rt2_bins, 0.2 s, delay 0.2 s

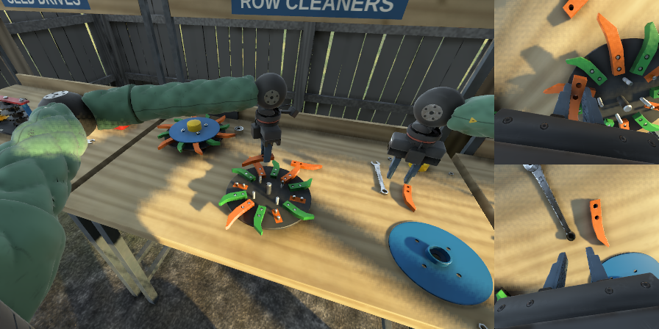R 729 -232 86, 0 0 -100, -16 -99 0, 32. L 700 150 90, 1 0 -100, -86 -51 -1, 19. Base. Camera 145 26 513, 74 25 -63, 31 -95 0

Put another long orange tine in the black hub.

0 136 115 114 128 127 127 180 105 140 128 128 127 98 255 128 128 128
